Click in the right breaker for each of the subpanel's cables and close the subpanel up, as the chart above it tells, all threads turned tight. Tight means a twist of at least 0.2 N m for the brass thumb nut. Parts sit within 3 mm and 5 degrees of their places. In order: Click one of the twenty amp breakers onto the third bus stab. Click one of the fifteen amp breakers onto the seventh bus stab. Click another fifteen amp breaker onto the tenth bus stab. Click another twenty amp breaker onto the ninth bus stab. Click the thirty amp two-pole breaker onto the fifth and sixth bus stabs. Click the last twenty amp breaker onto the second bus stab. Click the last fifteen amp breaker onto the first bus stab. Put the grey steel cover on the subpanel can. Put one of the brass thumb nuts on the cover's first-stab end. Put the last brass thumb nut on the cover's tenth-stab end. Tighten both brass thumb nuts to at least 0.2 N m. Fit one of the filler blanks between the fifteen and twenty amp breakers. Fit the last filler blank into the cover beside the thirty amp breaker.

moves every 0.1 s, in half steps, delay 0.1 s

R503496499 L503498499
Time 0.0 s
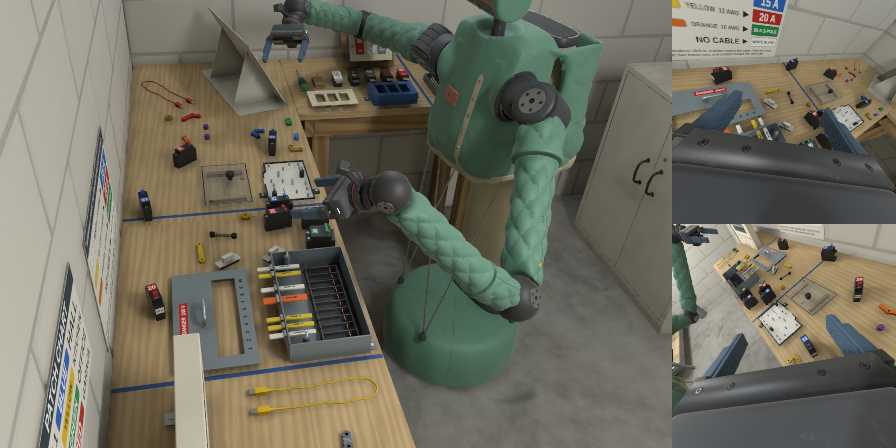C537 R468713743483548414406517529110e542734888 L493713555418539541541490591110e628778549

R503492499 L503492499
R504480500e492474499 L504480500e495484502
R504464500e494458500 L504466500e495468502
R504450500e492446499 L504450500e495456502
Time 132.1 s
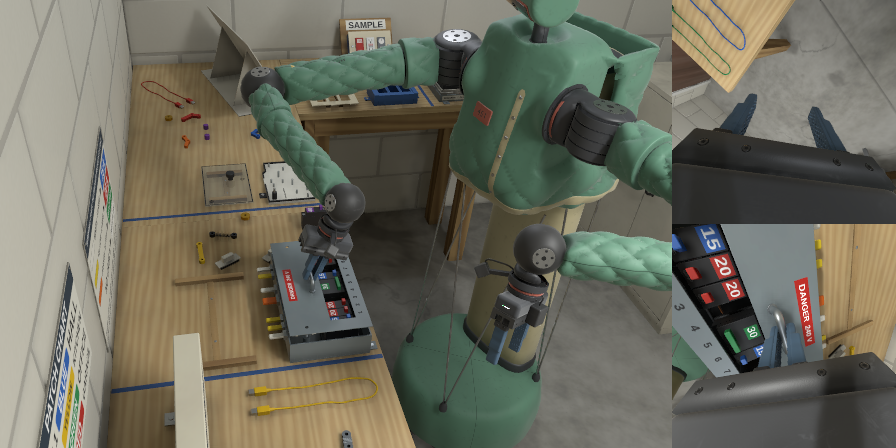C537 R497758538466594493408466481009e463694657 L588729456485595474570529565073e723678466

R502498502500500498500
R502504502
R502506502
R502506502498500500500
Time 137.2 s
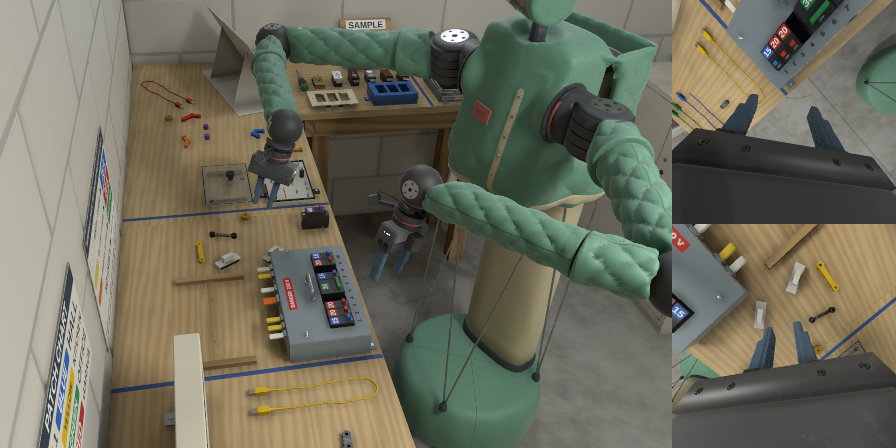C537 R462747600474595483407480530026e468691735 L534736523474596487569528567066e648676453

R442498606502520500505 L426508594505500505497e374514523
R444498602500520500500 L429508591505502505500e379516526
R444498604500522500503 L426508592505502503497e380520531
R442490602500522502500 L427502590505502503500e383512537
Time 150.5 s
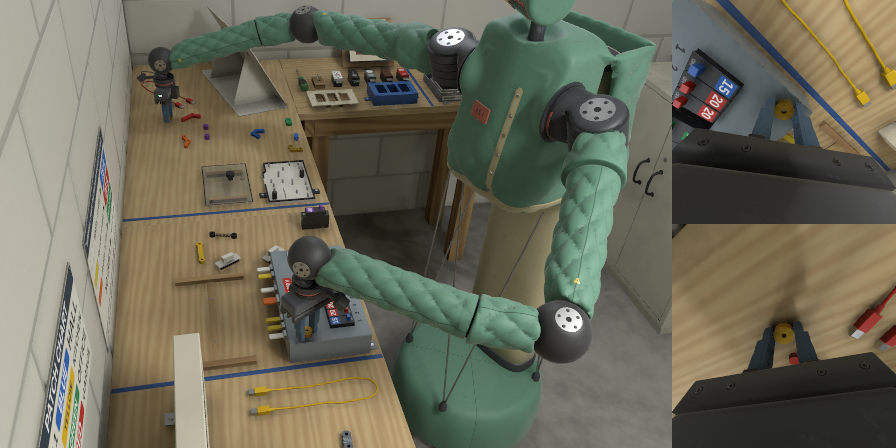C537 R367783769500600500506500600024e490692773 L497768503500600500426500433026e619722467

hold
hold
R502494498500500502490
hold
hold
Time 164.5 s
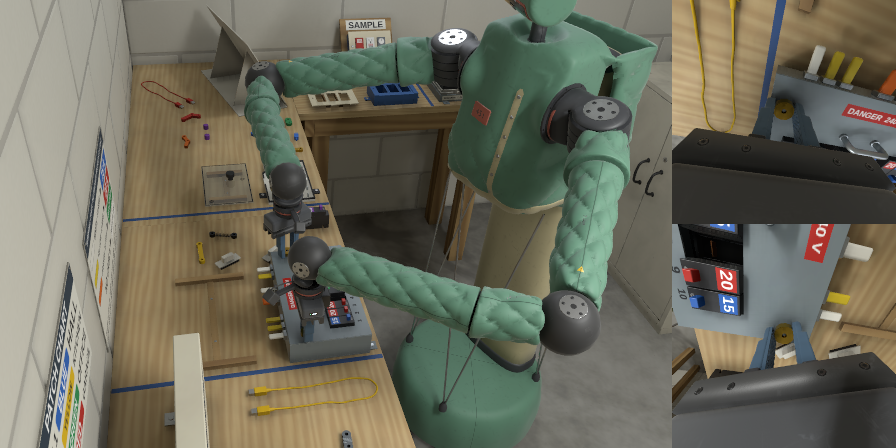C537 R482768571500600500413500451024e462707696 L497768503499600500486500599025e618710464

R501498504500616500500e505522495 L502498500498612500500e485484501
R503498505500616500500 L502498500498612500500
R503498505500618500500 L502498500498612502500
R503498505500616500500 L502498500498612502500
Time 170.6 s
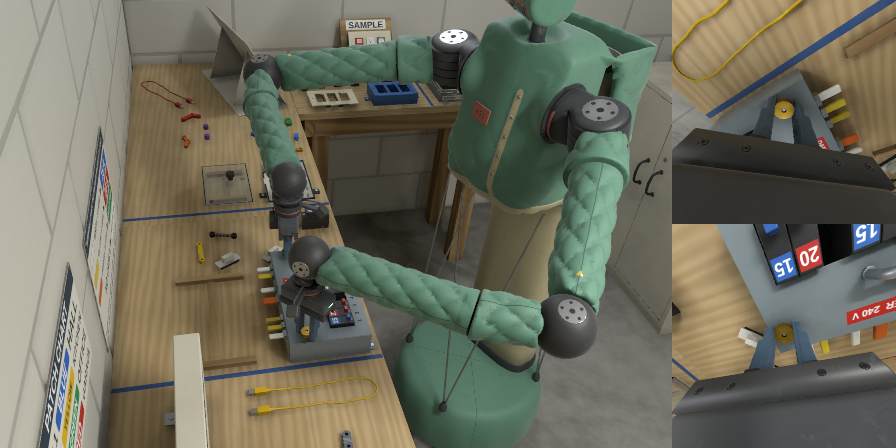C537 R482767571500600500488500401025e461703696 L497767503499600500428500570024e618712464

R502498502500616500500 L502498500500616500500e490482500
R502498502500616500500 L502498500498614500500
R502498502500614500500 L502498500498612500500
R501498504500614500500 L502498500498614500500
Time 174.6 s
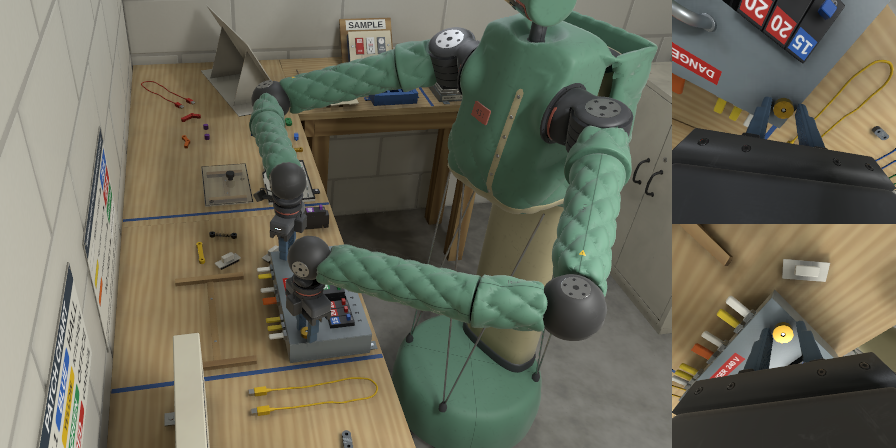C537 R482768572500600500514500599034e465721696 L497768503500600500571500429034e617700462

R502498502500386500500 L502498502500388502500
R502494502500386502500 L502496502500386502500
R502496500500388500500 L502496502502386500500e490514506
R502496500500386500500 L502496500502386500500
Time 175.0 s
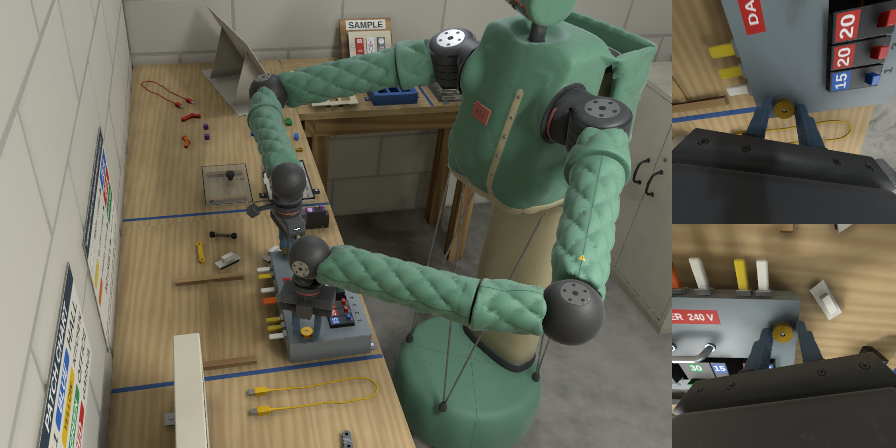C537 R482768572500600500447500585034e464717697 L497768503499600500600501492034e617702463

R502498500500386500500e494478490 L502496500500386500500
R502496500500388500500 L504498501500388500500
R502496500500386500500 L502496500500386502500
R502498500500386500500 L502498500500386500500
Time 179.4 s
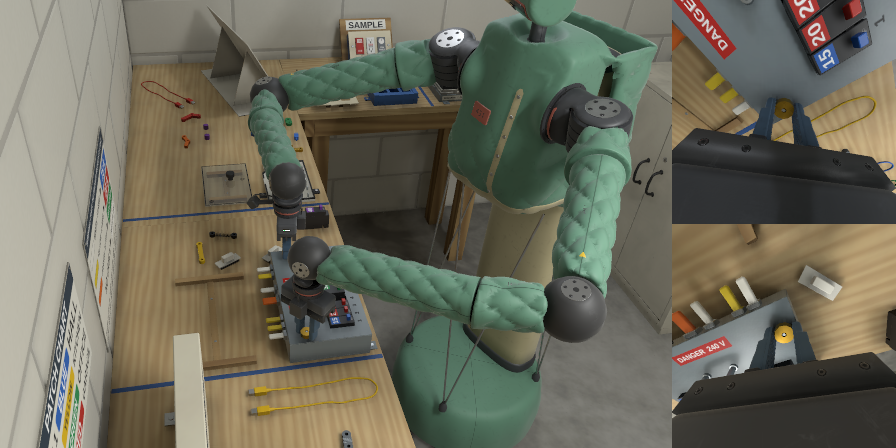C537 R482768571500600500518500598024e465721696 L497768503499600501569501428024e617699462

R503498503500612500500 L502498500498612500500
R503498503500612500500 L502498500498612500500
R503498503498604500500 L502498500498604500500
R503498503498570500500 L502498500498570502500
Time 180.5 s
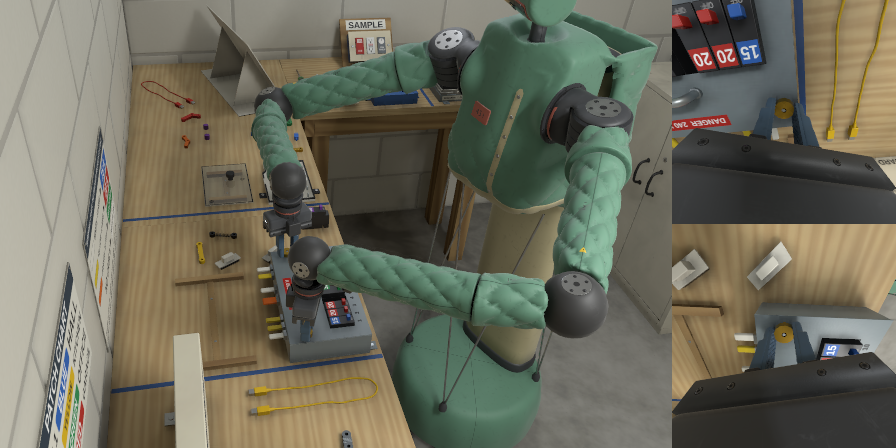C537 R482768572500600500589501546024e468727696 L497768503499600500485500401024e617697462

hold
hold
R502498502500500500500
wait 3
R502498502500498500510 L502498500498500500510
R502498502500494500500 L502498500498496500500
R504498501500488498500 L502498500498490500500
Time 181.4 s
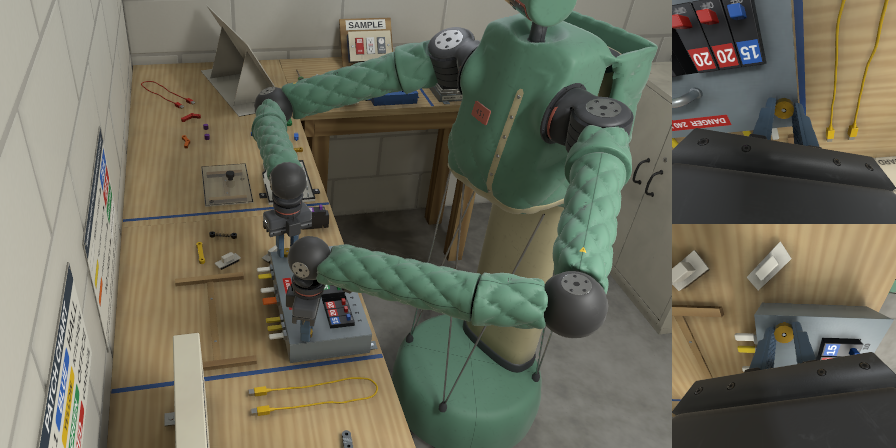C537 R482768572499600499589501546024e468727696 L497768503500600500485500401025e616697462

R504498501500472498500 L502496502500474500500
R504496501500452500500 L502494502500452502500
R502496502500426502500 L502496500500428502500
R502496500500408502500 L502496500500410500500
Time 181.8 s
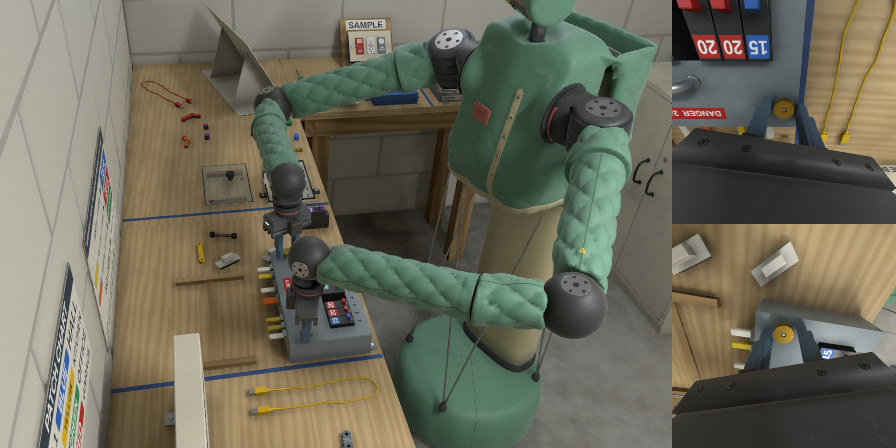C537 R482768572500600500579500562034e467726696 L497768503499600500504500400034e617698462

R502496500500400500500 L502496500500400500500
R502496500502400500500 L502498502500400500500
R502498502500398500500 L502498502502398500500
R502498500500400500500e492476492 L502496502502400500500
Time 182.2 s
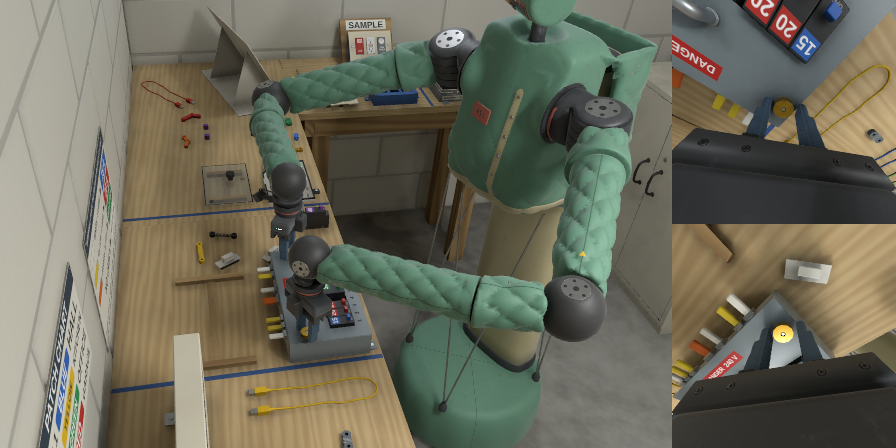C537 R482768572500600500513500599034e465720697 L497768503500600500572500431034e617701462

R502496500500400500500 L502496500500398500500
R502496500500400500500 L502496500500400500500e490512506
R502496500500396500500 L504498501500398500500
R502496502500396500500 L502496500500398502500
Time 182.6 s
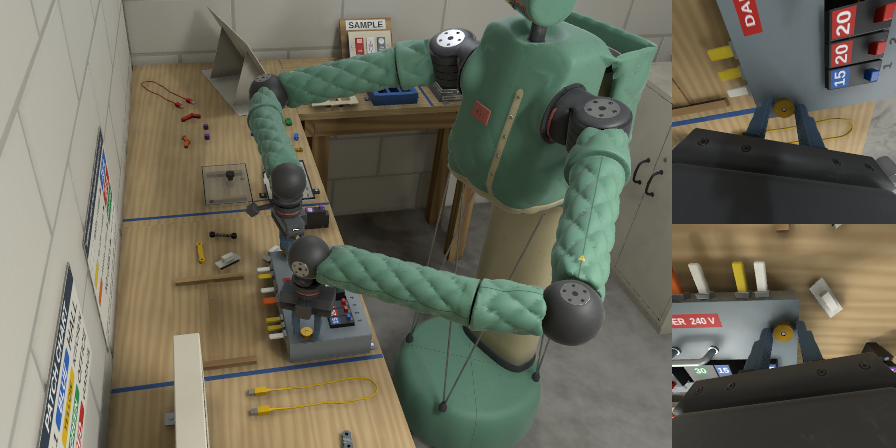C537 R482768572500600500444500583034e464715696 L497767503500600500600500496034e617703463

R502496500500398500500 L502498502500396500500
R502498500500400500500 L502496502502398500500
R502498500500400500500 L502496502502400500500
R502496502500398500500e493478492 L502498500500398500500
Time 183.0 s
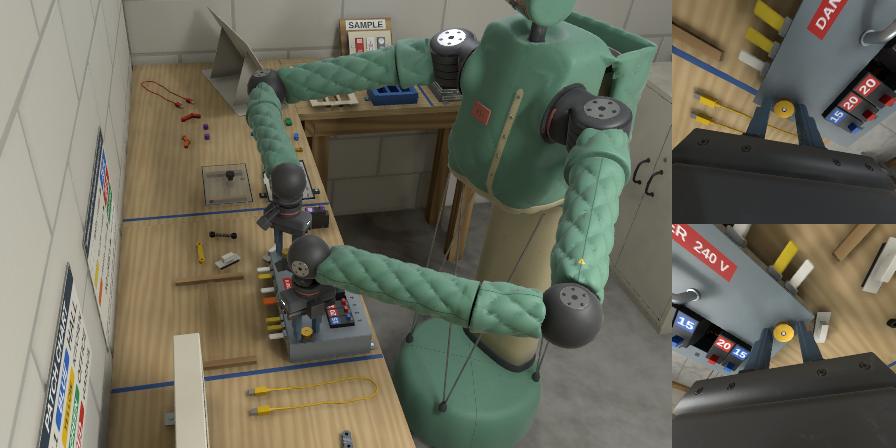C537 R482768572500600500403500524034e463712696 L497767503500600500577500564034e618706463

R503496503500400500500 L502496500500400500500
R502496500498404500486 L502496500500406502486
R502496500498442500500 L502496500500442502500
R502496500500486500500 L502498500500484500500
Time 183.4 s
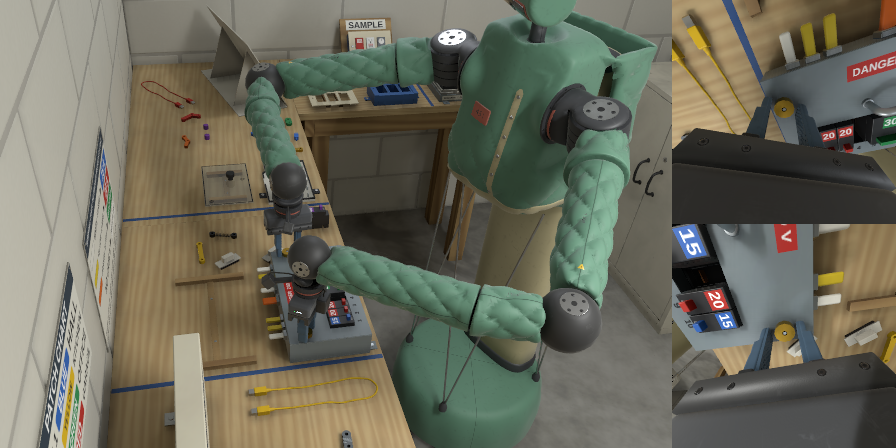C537 R482768572500600500410500457028e462708697 L497767503499600500520500598034e618709464

R503498503500524500500 L502498500498524500500
R504498501500548500500 L502498500498550500500
R504498501500572500493 L502498500500578500493
R504498501500592500504 L502498500500600500504e487484501
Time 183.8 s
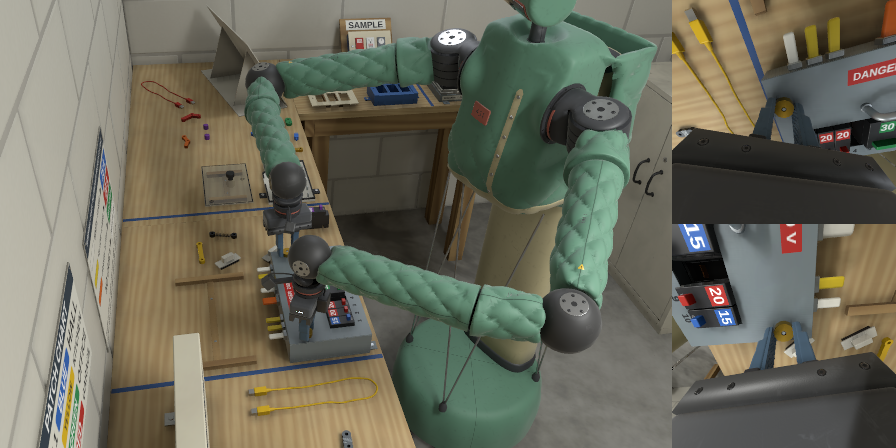C537 R482768572500600500403500476024e462709697 L497767503499600500540501592025e618708463

R504498501500600500500 L502498500498610500500
R502498500500604500500 L502498500498614500500
R502498500500604500500 L502498500498614500500
R502498502500602500500e504518491 L502498500498614500500
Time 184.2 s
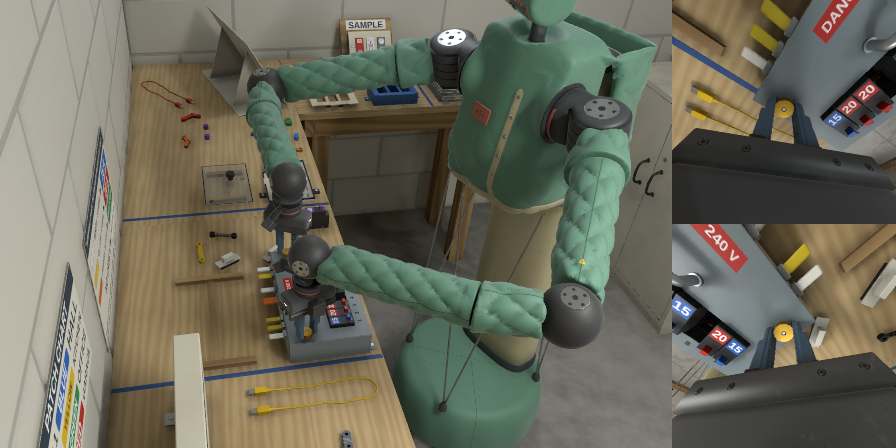C537 R482768572500600500407500536024e463712697 L497767503499600500588501547024e617705463

R502498502500602500500 L502498500498616500500
R502498502500600500500 L502498500498612500490
R502498502500602500500 L502498500498602500500
R502498502500600500490 L502498500498588500500
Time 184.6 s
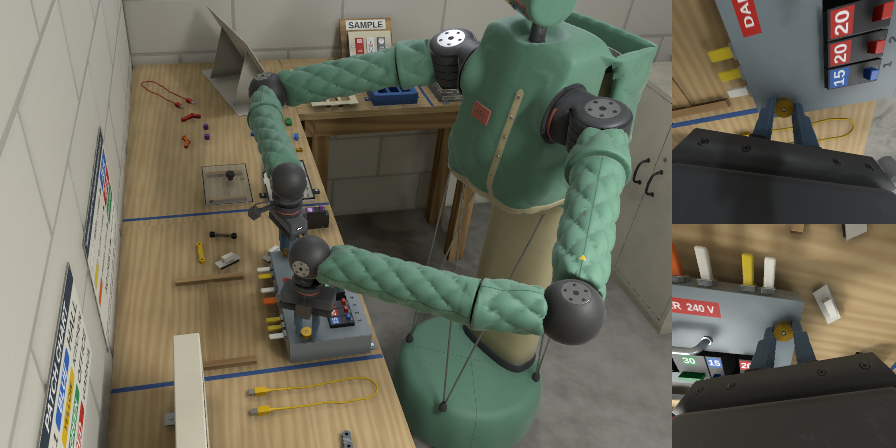C537 R482768571500600500454500589024e464716696 L497767503499600500595501468024e617702462

R502498502498596500500 L502498500498578500500
R502498502498586500500 L502498500498566500500
R502498502500574500500 L502498500498554500500
R501498504500568500500 L502498500498546500500
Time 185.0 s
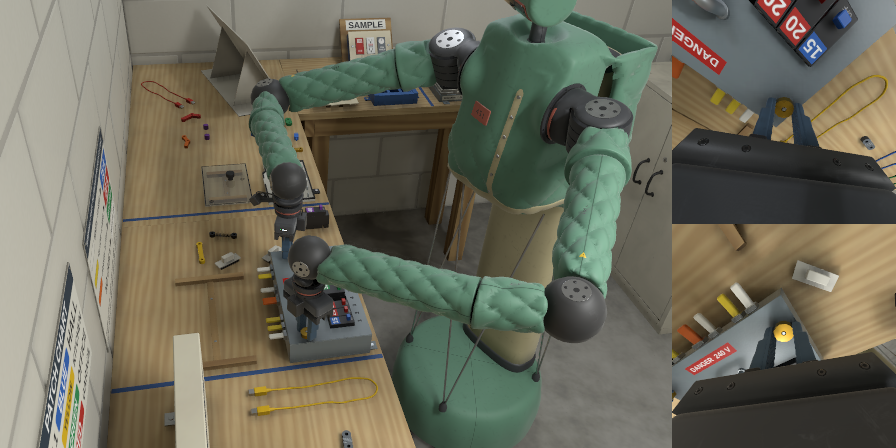C537 R483768571500600500527500596024e466722696 L497767503499600500558501419024e617700462

R501498504500554500500e504512493 L502498500498534500500
R501498504500546500500 L502498500498526500500
R501498504500536500500
R501498504500526500500
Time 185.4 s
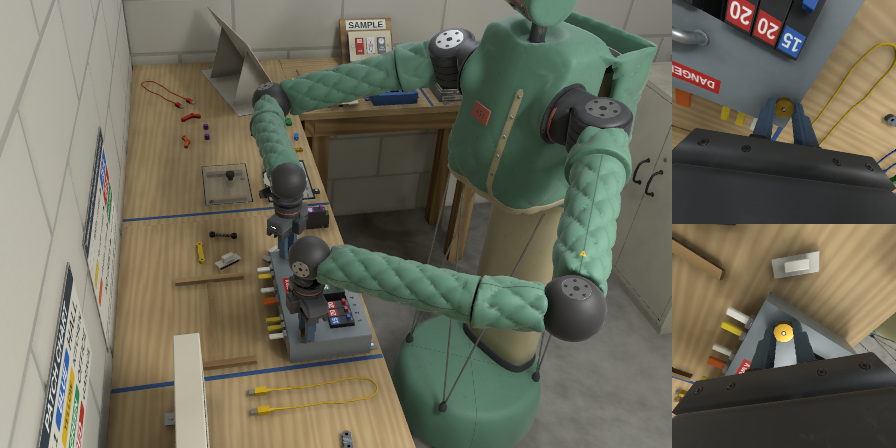C537 R482768571500600500556500583024e466724696 L497767503499600501540501408024e617699462

R501498504500516500500 L502498500498502500500
hold
hold
L502498500498516500500
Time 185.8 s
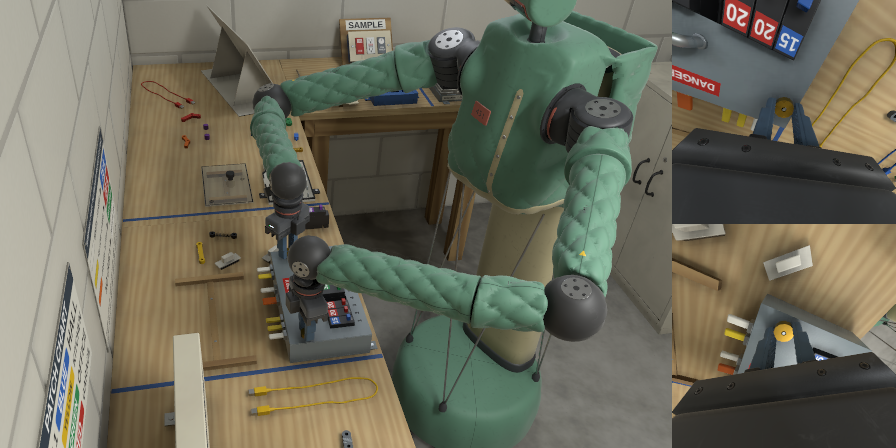C537 R482768571500600499565500576024e466724696 L497767503499600500538501408024e617699462

L502498500498530500500
L502498500498526500500
hold
hold
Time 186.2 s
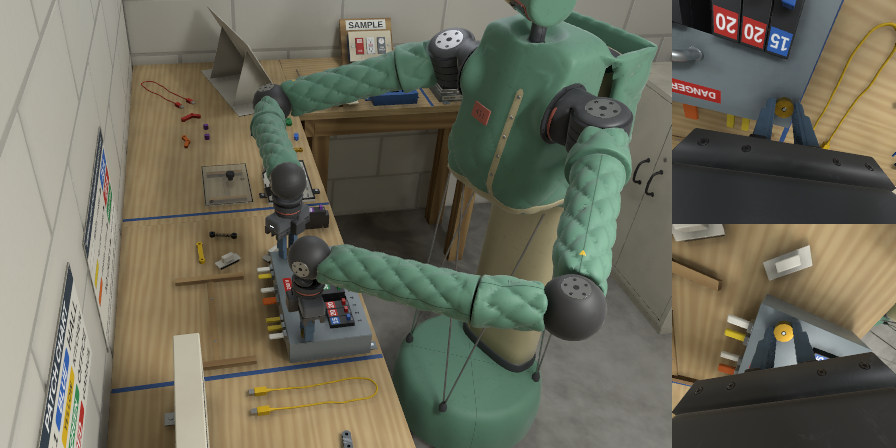C537 R482768571500600499566501575024e466725696 L497767503500600500525500403024e617699462

R502498502500500500500
hold
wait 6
R502498500500500500515 L502498500500502500515
hold
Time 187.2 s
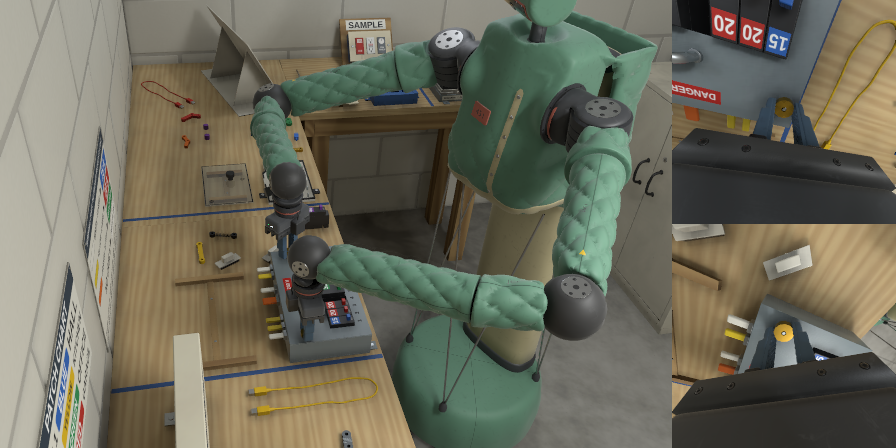C537 R482768571500600499566501575030e467725696 L497767503500600500525500403024e617699462

hold
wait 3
R502496502
hold
R502496502 L502496502
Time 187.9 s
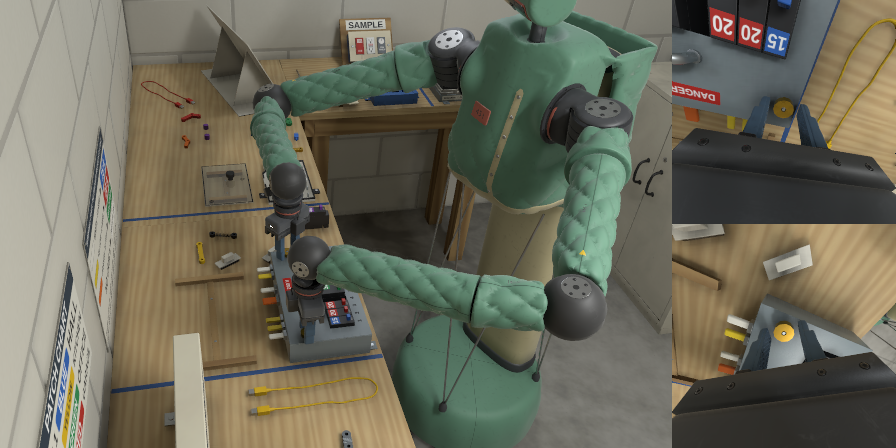C537 R482768571500600499566500575039e467725696 L497767503500600500524500403039e617699462

R502496502502502500500 L501496504
hold
hold
L502496500
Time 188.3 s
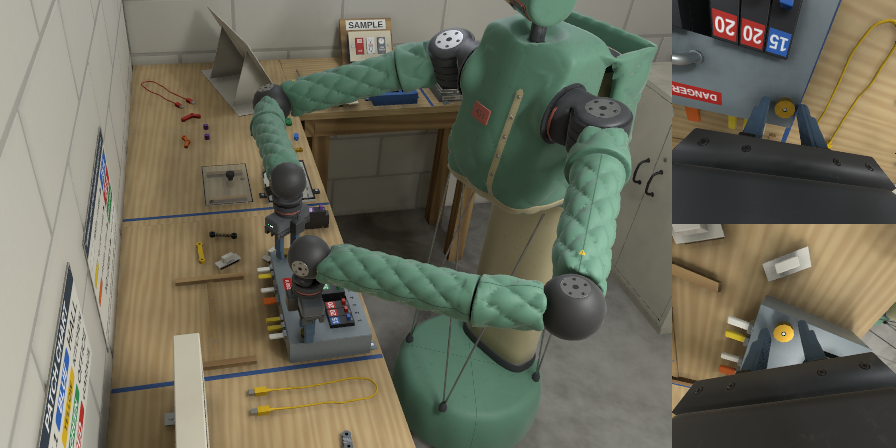C537 R482768571500600500566500575039e466724696 L497767503500600500524500403039e616699462

R502490502 L502488500
R501480504500496500500 L504476501500498502500
R501468504500486500500 L506456499497492503500
R502462502498476502500 L513440497497486505500
R502462502498460502500 L523428491495478511500
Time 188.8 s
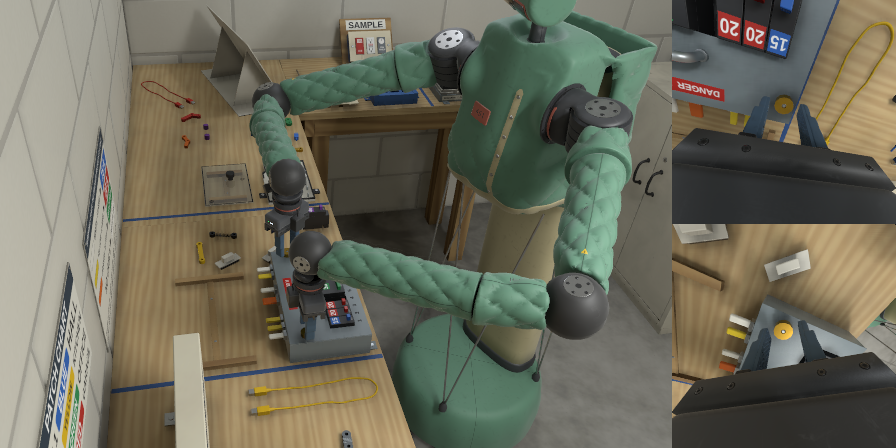C537 R482763572500600500561500579039e466722696 L497762503498600499528500404039e618696461

R501468506500448502500 L534428485492472517500
R498472508500438502500 L546434479489470520500
R496474509499436504500 L555442475491470523500
R493478513499434504500 L564452471493468521500
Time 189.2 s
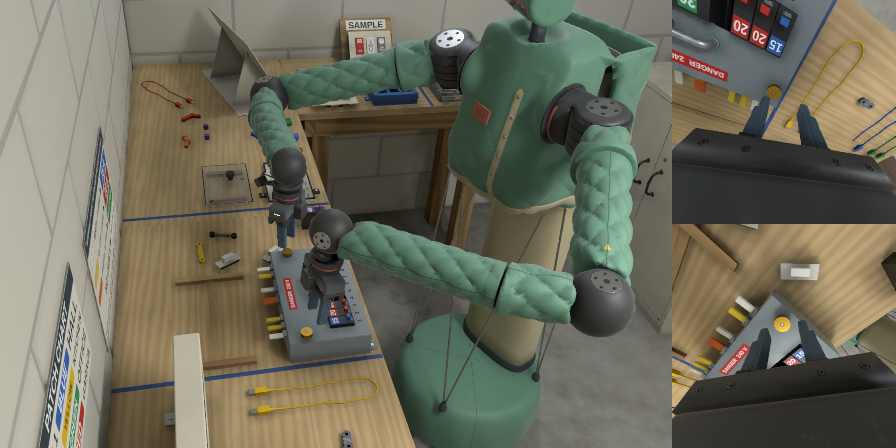C537 R482757573499600499528502596039e464717698 L505748499487599492546499411039e632691456

R491482514499434506500 L574456469494466519500
R488486518499434506500 L583460467497464514500
R489490520499434504504 L589464469502464511500
R489492522499434504500e498480520 L594468466503462507500
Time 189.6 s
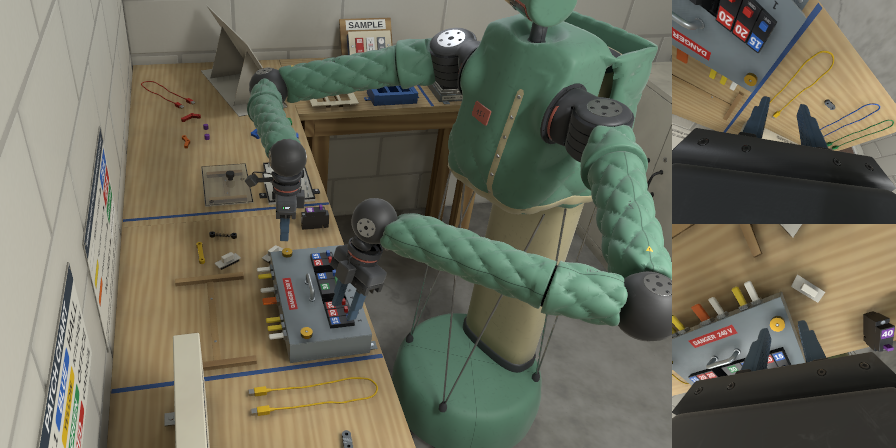C537 R480755575496600497486502599039e464714701 L518740494478596485564502423039e647689454

R487494522501434504508 L598468465503462505500
R487496524501434504500 L598468465505462505500
R488500524503432505504 L598470465505460505500e594488502
R488502524503432505500 L591472467505462505500e583482506
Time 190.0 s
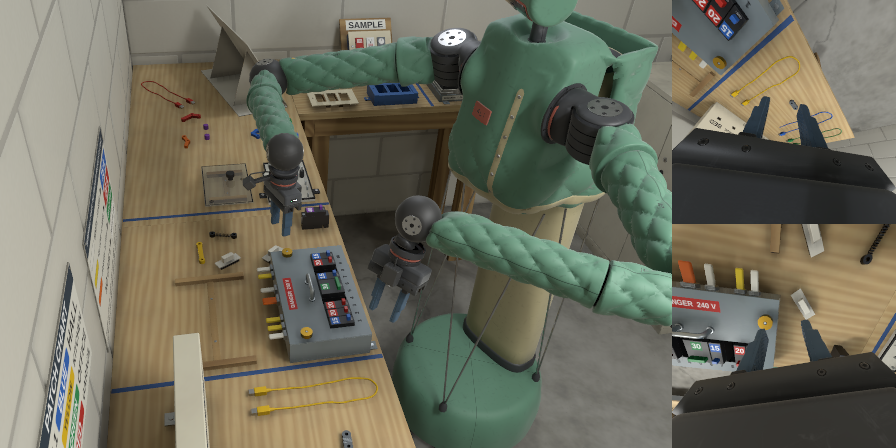C537 R477754580495600495437501578051e463708709 L540733485478596481584509446039e674686453

R489504520503434503503 L578474472503468505500e570486507
R487512522503434503500 L560480479503476505500
R487510520503434503500 L538484488502486502500
R492516517504434501500 L517492498
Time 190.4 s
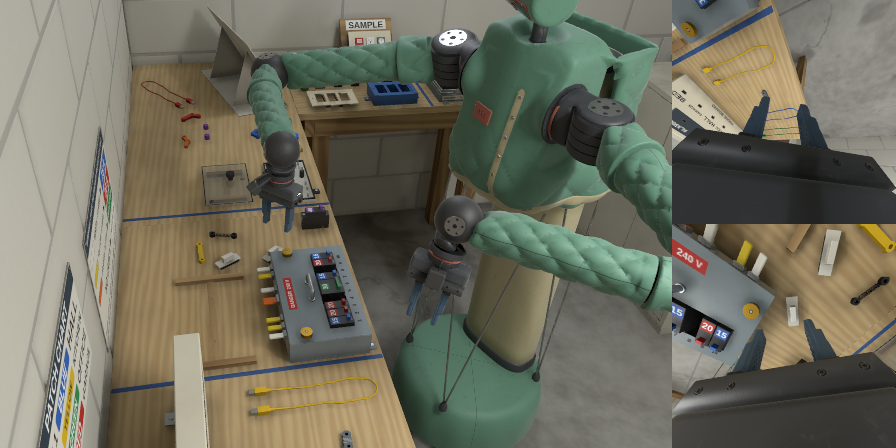C537 R474755584495600496409497541054e464707713 L555729479478595479593513465039e688683455

R495518515506434499500 L506496501500498500500
R495520513506436499500
R495520511504434499500e498494498
R498520510504434499500
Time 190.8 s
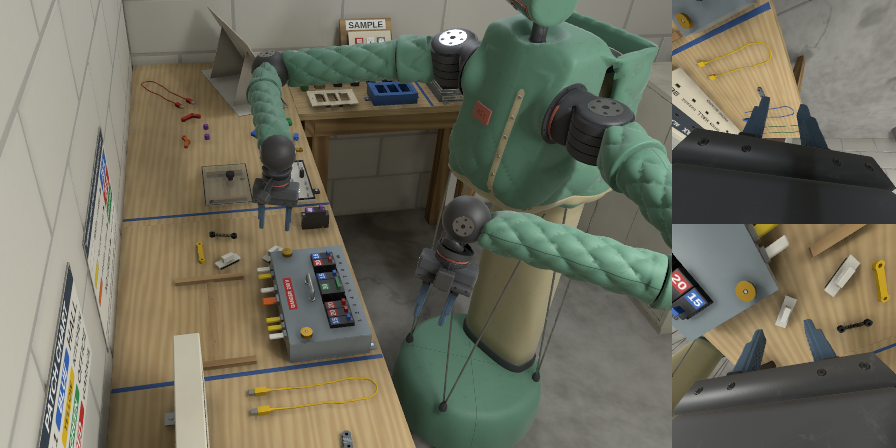C537 R473760586497600498400496494054e464706714 L556729479478595478593514467039e689683455

R500520510504434499500
R500522508502434498500
R499522506503434497500
R499520504502440498500
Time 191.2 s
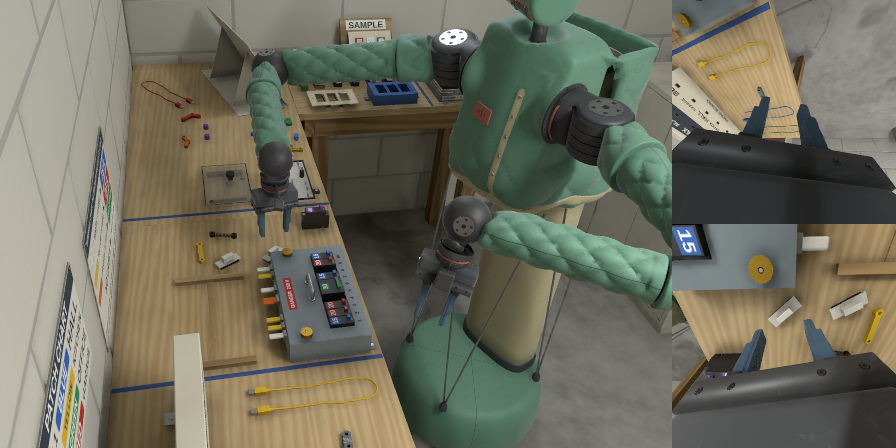C537 R473764588498600499411498454054e464705715 L556729479478595478593514467039e689683455

R502518502500446498500
R501514504500458500500
R501506504500474500500
R502500502500488500500
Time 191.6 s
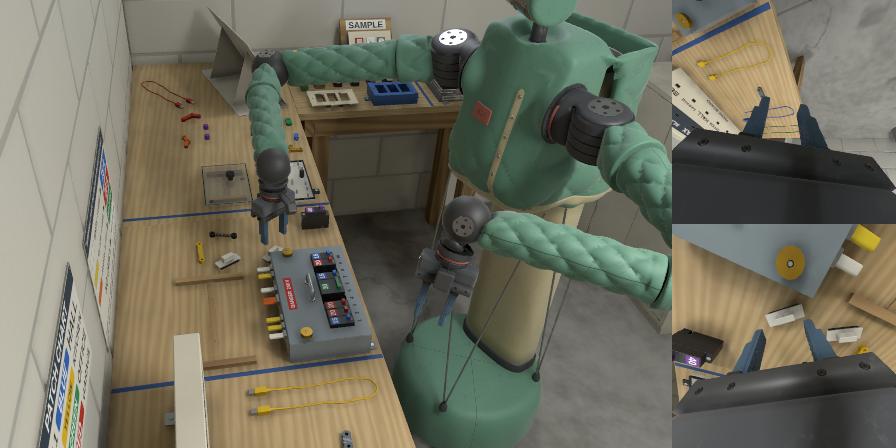C537 R473769588500600500437500422054e464706714 L556729479478595478593513466039e689683455

R500498502
hold
R500498502500500500500
R502498502
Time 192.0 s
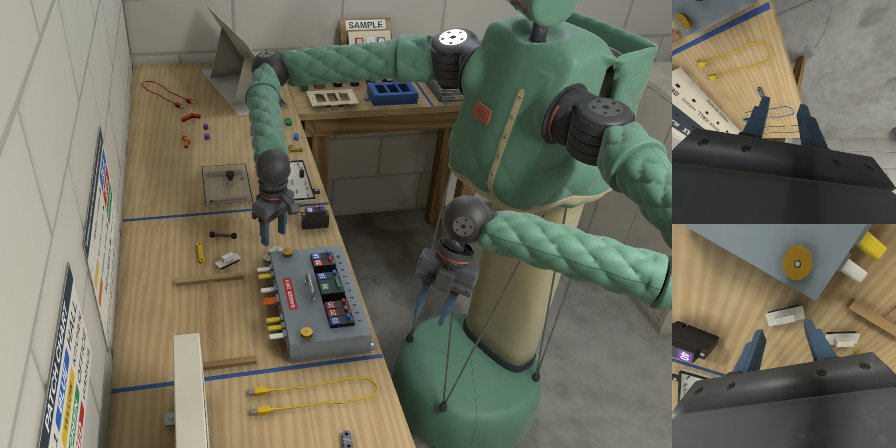C537 R472769588500600500439500420054e464706714 L556729479478595478593513466039e689683455

hold
R501498504
L499496504
hold
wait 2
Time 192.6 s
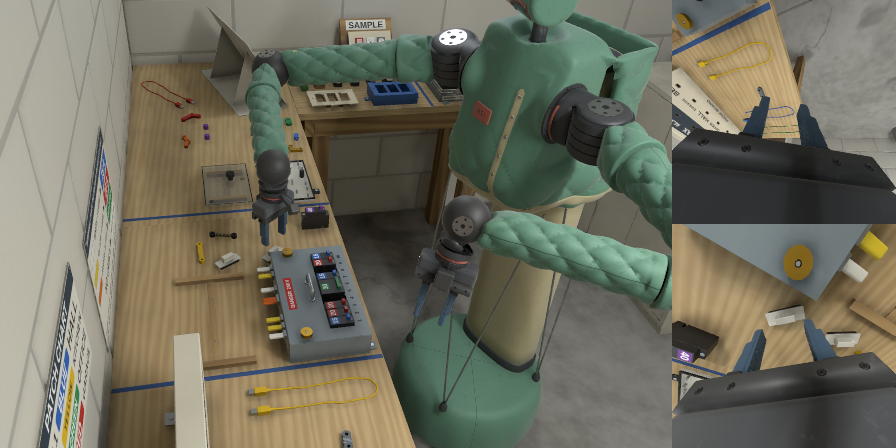C537 R473769588500600500439500420054e464706714 L556729479478595478593513466039e689683455

R502506500
R502514500 L501496504
R500528500
R500536500500500500495
R500540500
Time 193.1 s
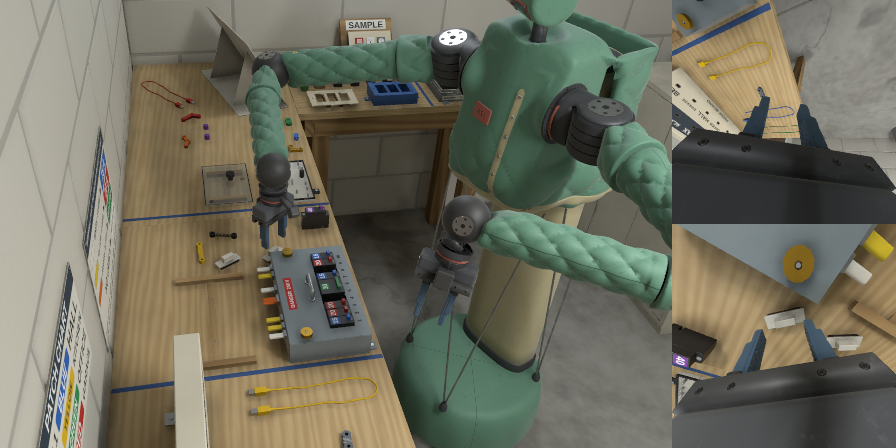C537 R473773588500600500439500420054e464709713 L556729479478595478593514466039e689683455

R500536502500500500494
R500526502
R502516502
R502506502
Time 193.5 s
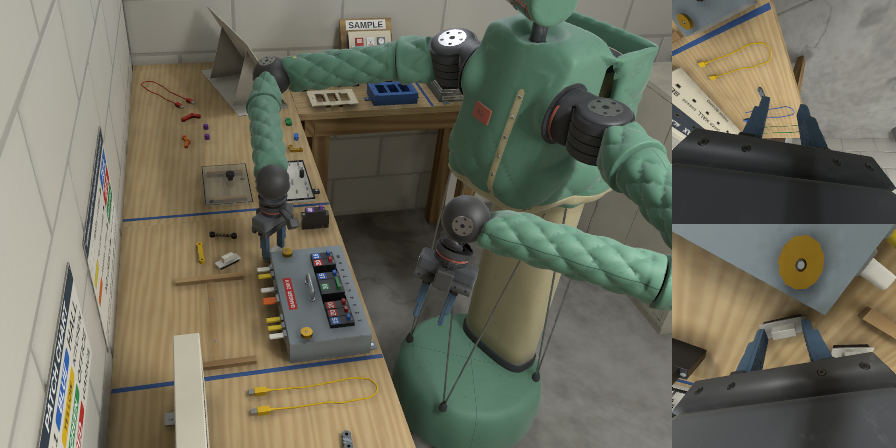C537 R472780587500600500439500421048e465711713 L556729479478595478593513466039e689683455

hold
R502498502
R502498502498500500475
hold
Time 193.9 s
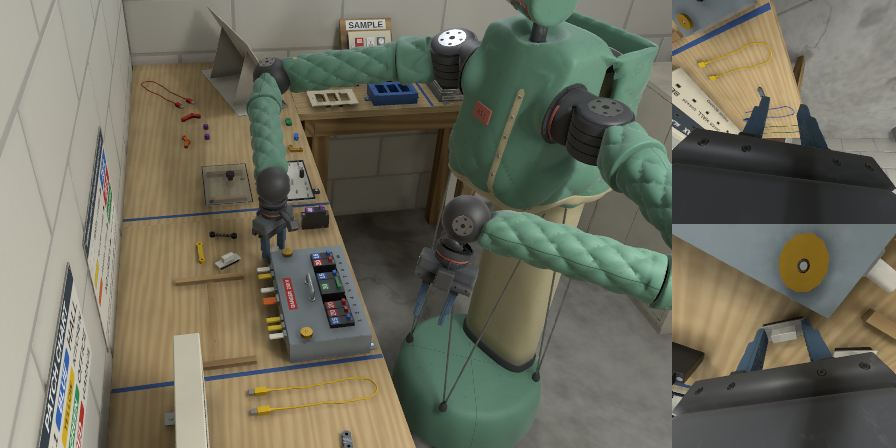C537 R472781587500600500439500420048e465711713 L556729479478595478593514466039e689683455

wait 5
R502496502500500500490
hold
hold
R500498502
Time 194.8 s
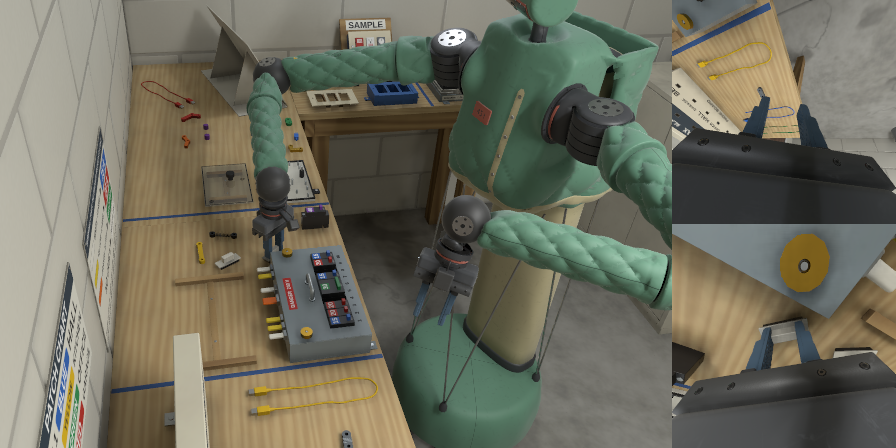C537 R472781587500600500439500420031e465711713 L556729479478595478593513466039e689683455

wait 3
R502488502
R502476502500502502500e496490491
R502454500497506503500e493478492
R504434499497512503500
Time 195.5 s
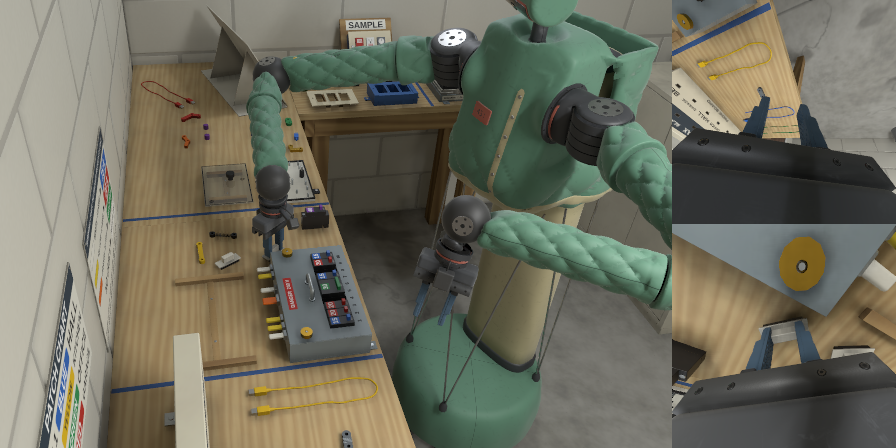C537 R473778587499600500439499421031e464709713 L556729479478595478593513466039e689683455

R508416492492520507500
R518406484490526510500
R531406470487532511500
R544418459486532509500
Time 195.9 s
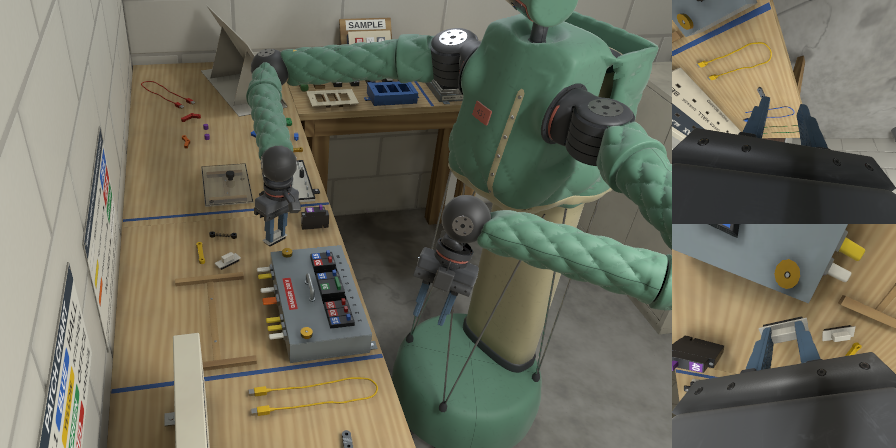C537 R474764585495600495429493430031e463704714 L556729479478595478593513466039e689683455

R561438446489532504500
R574458437492534498500
R578480434498534491500
R580496434503532488500e497520393
